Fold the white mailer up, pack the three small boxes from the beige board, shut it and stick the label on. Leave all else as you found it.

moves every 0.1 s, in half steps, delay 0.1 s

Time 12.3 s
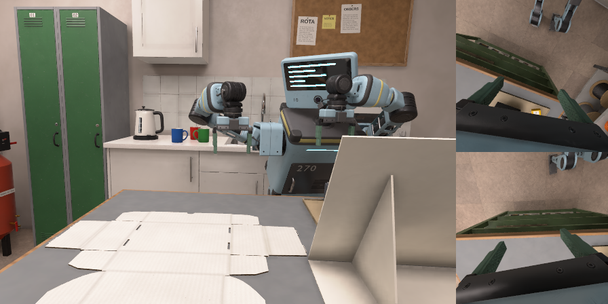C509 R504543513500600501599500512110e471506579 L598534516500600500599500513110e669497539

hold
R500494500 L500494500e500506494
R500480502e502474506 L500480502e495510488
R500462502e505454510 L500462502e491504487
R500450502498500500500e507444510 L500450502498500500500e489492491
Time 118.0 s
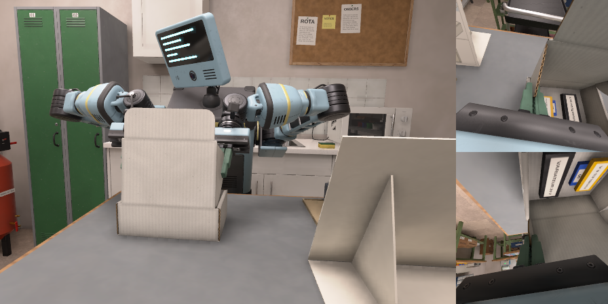C509 R441540422502568427600501505002e368502495 L496540417488568427401501517002e579495476

R519522507466530498500 L509520507468468506500
R515530511452512501500 L519528511454486503500
R509536511444504504500 L521534513446494502500
R507534512448502504500e524546474 L519532511450496502500
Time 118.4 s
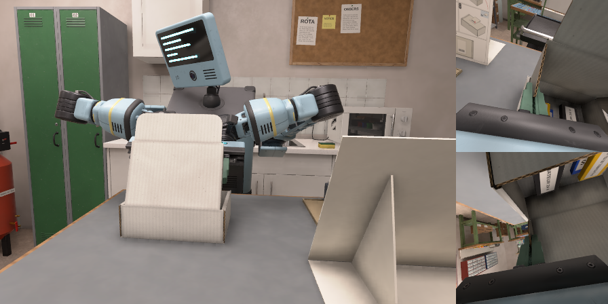C509 R446544424491544411599498489002e376503488 L497545420498544410400497501002e572496474

R502524506468504502500 L512520505470496500500
L508508501490496501500
hold
R494504500500502500500
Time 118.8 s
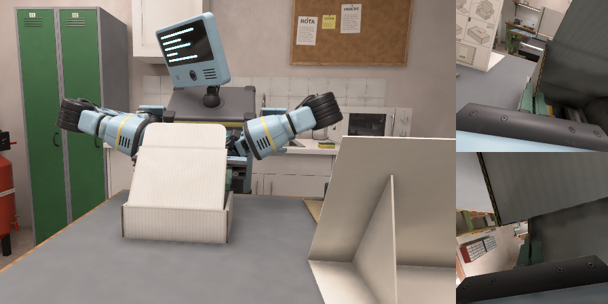C509 R448547425490526404599496489002e379509484 L499548421497525403400496502002e570502471

hold
hold
R496504498502504500518
hold
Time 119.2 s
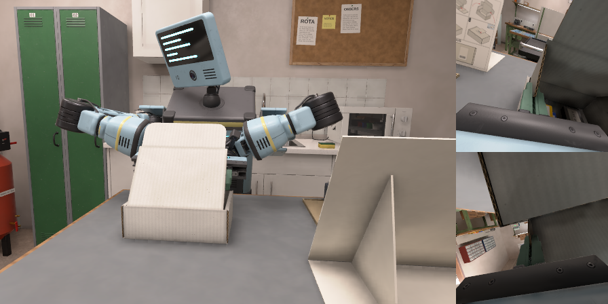C509 R448547425491526404599497490004e379509485 L499548421498525403400496502002e570502471

hold
hold
R499500508
R503496544
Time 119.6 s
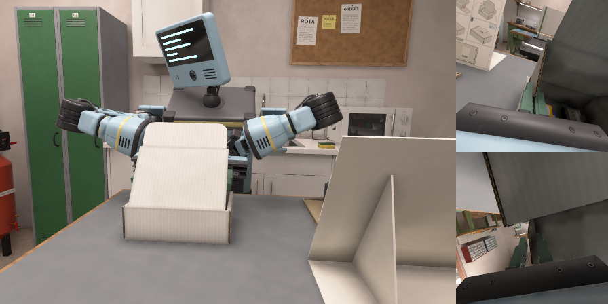C509 R447548425489526404599497488020e379510484 L499548421499526404400496500002e570502471

R505492578e500490500
R503490576510500499500
R498486554520498501506
R486476525527482512500
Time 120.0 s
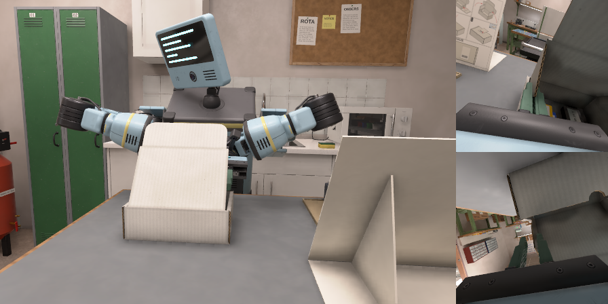C509 R448546439490531405599497488021e379508485 L499548421499526403400496500002e571503471

R474470504530464524503
R470464496532454528500e414456590
R472464496534452530503
R474462496534452530500
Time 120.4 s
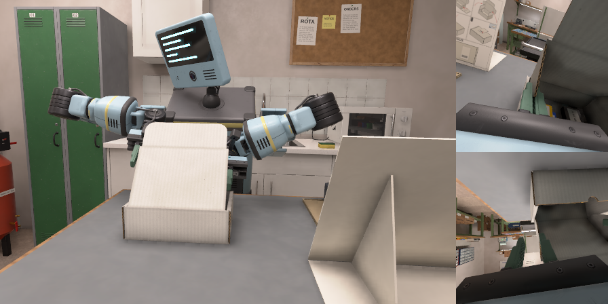C509 R443539441506551414598514515033e365501498 L499548421499526404400496500002e571502471

R475464494532452528500
R479462489532452528500
R485464485532452530504e502492502
R495464480532450530500e520506471
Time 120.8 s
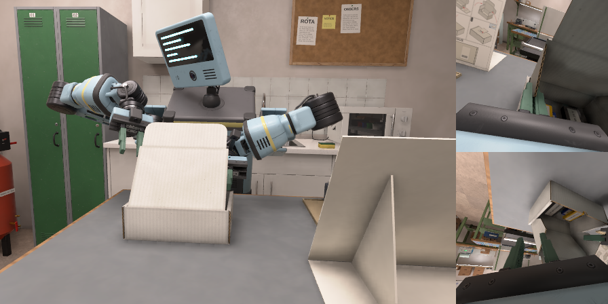C509 R437531438520572434581526552037e357495510 L499548421499526404400496500002e570502471

R500468476534450530500e537500453
R502466472534450530500e552482448
R504464472532452530500e566468447
R504466472530452530500
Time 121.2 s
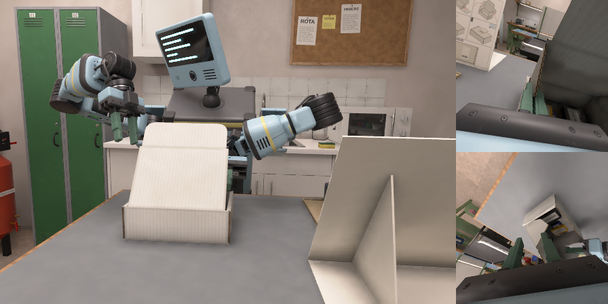C509 R437524433521590462551523583037e364494502 L499548421499526403400496500002e570502471

R508466469530452530500
R520470471530454530500
R536472471528458528503
R565484481522474521500
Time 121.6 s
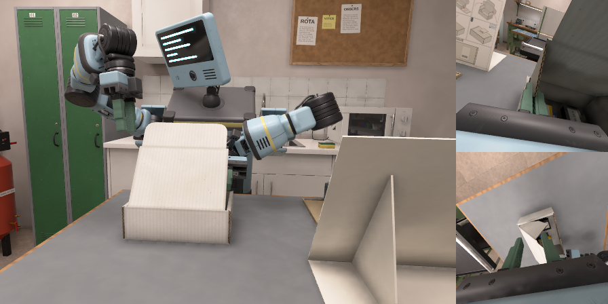C509 R441517427509599489515509598037e384488490 L499548421499526403400496500002e570502471

R594496491513490513500e614486470
R606504495507498510500e611490480
R602504497505500508500e607496486
R566504497
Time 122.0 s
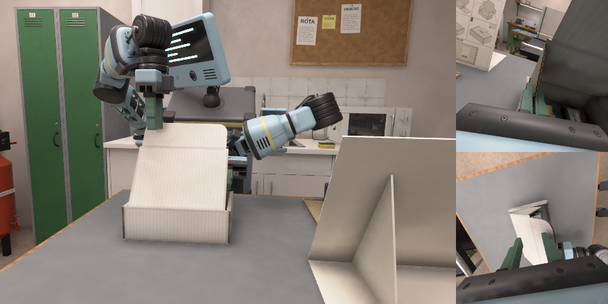C509 R460516425500600500506500600039e410485482 L499548421499526403400496500002e570502471

R526502498
hold
hold
R497510510498500498519
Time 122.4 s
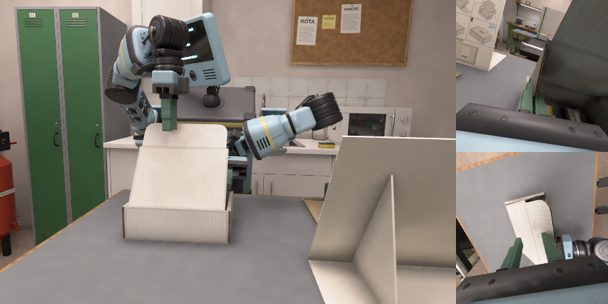C509 R466516425499600500506500600039e419485481 L499548421499526403400496500002e570502471

R497520518498502498533
R497530520
R499536518502500500524
R499542512 L508502493
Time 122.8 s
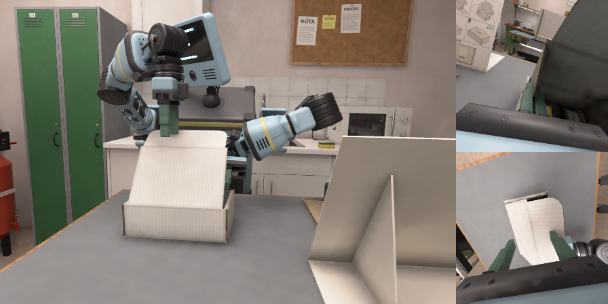C509 R466520428501600499507501600077e413486481 L498548421497524403400495502002e570502471

R498546504 L508500493
R498548496 L508498493506494498500
R497548490500498502483e494516494
R497544486
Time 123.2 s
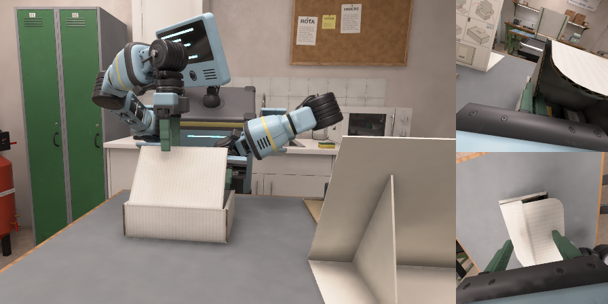C509 R466529429501600500507500600079e409490480 L499548421497525403400495502002e571502471

R497536488496500502474 L504498496
R497528490488500501500
R498522494480500501490
R498522494472500504490
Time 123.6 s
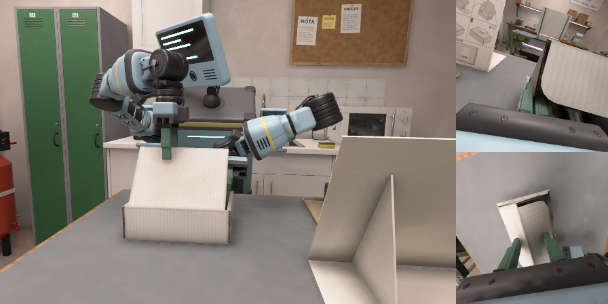C509 R466533426501600493507507600043e408491479 L499548421499525403400496500002e570502471

R498520494472500504490
R498520496482500503500
hold
hold
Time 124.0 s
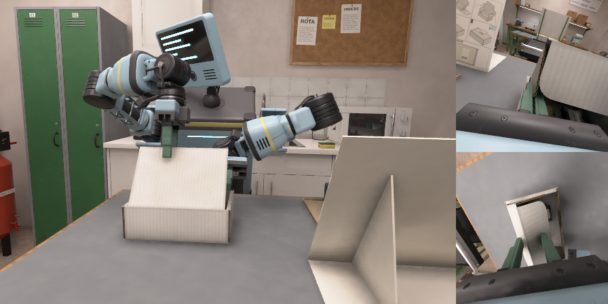C509 R466533426499597477507523597037e402489482 L499548421499525403400496500002e570502471

R500522494500500502494
hold
hold
L500500500504498500518
L501502508504498500520
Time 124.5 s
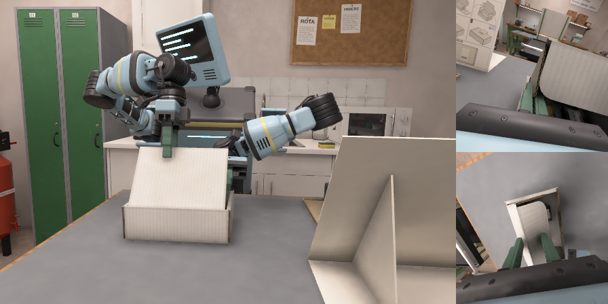C509 R466533426499597478507522597036e402489481 L499548421499525403400496500002e570502471

L503502546e494488502
L502500582e490486501
L506502580512500499500
L514506551520500499503
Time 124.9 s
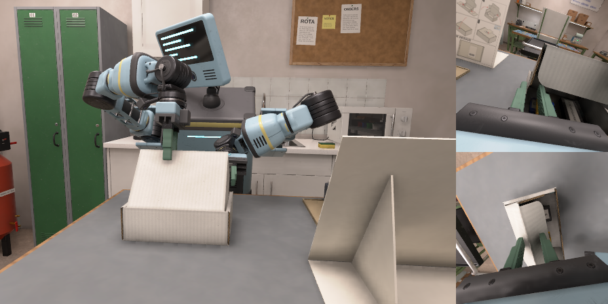C509 R466534426499597477506523597032e402490481 L500547432499526404400496500022e569501471

L545500515524500498500
R500512496498500500500 L575490489526500498500e602480547
R500522506486500501500 L590478472524500498500e613480562
R501534516474502502500 L588472464520500499505e603490565
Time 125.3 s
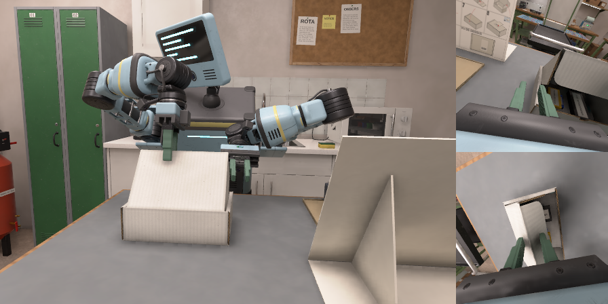C509 R466535426499597475506525597031e402490481 L511546434500542409400497499025e581498477

R499538520468502502500 L581466460518500499500e591492566
R499540520466500502500e475492514 L573466461514500499500e572504555
R499542518466500502500 L546478475508500499500e544512533
R499542516466500504500 L517494491
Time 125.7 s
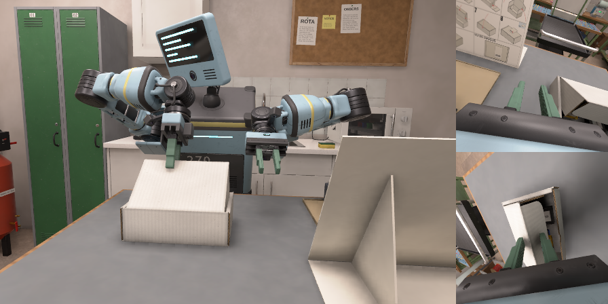C509 R466542431497588452506548588032e395488484 L528539426500552415400498499030e601497490

R497542512466502504500
R499538510468500502500
R500524506480500501500
hold
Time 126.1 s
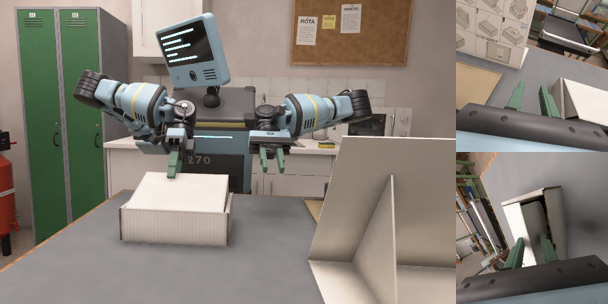C509 R466550434496574433505568574032e394489484 L529538426500553415400498499030e603498492

hold
R502500504516500499507
R503500508530500498515
R505498510536500495500e502498500
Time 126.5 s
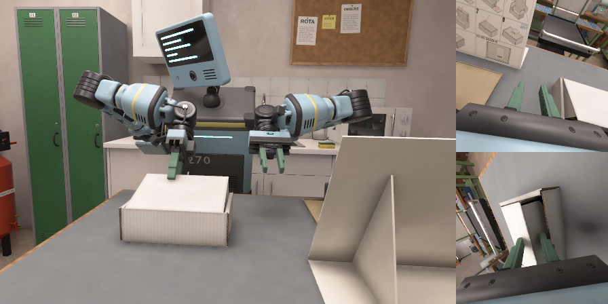C509 R466550434496578437505563578040e394489484 L529538426500553415400498499030e603498491

R505498510536500495507
R505498512534500498500
R501504514534500498506
R501506512532500496500
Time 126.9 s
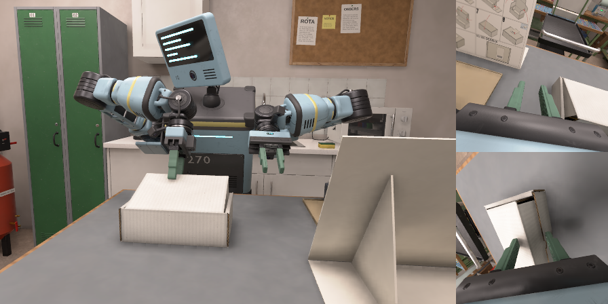C509 R467550437497591459507541591060e395490483 L529539426500553415400498499030e603498491

R501510512528500498500
R501522510518500499500
R500530506510500499496
R500536502510500499500e504514494
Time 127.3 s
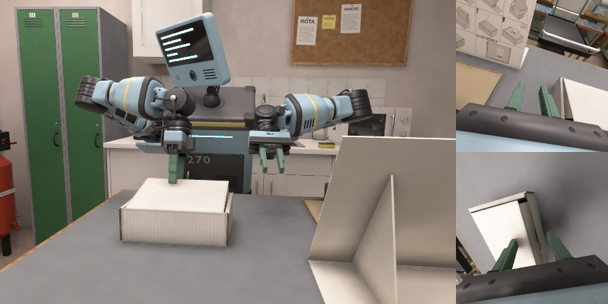C509 R467553439499597475507525597060e396493482 L529539426500553415400498499030e603498491

R500534500512500499500
R500522498510500499500
hold
hold
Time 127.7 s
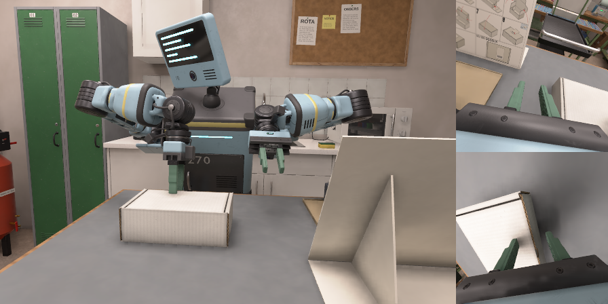C509 R467558439499598482507518598056e397496480 L529538426500553415400498499030e603498491

hold
R500482500 L535492516497504520503
R496464498500500498486 L570484531495510538504
R477452488497500492500 L591482542493512547500
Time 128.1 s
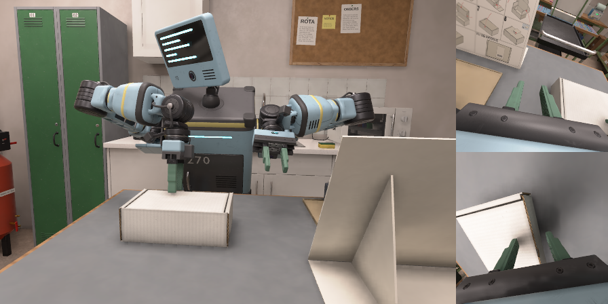C509 R467556439499598482507518598056e397496480 L533537428494552415401489501034e607500495

R448454476497498482473 L589486544495514546500
R427454465496498476500 L583494546499516548500
R425456463496498474486e426508535 L582498548502516550500
R438460468496498478500e440508532 L577498545505514544500
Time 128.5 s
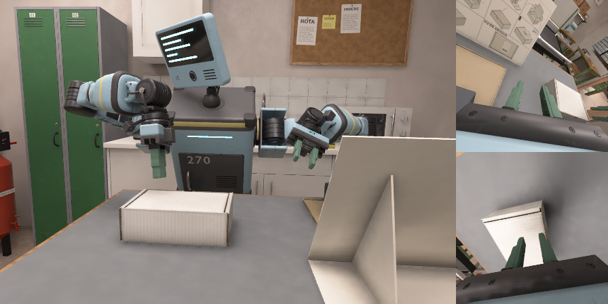C509 R456546433513597480509519598021e385496485 L552535438468543416411455511034e628518528

R448464474497498482500 L567498539507514536500
R452470475499500484486 L555500534506514532500
R452472475499500484500 L555500534508512531500
R452472477497498484500 L557500536512512531500e488544559
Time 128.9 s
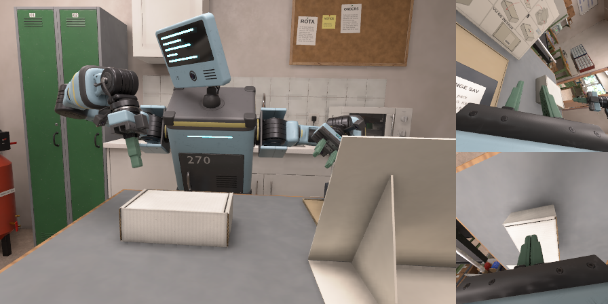C509 R444539427526594479511519598000e375499491 L566535446449535421428433516034e631531553

R452470477497498484500 L557500538512514531500
R465476482499500488500 L561500546515518535500
R483492491500500494500 L574502555521522539500e487528541
L580508560523524540500e491504537
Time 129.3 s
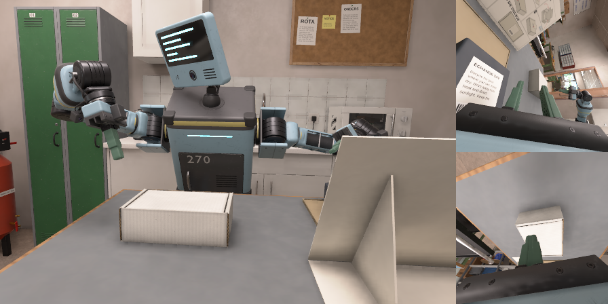C509 R436533423535591478512519597000e369501494 L579535455434528431449415514034e628540565

L578524561525524538500e496490524
L574540557526524534500e497498514
L572554553528522530500
L561566544524520524500
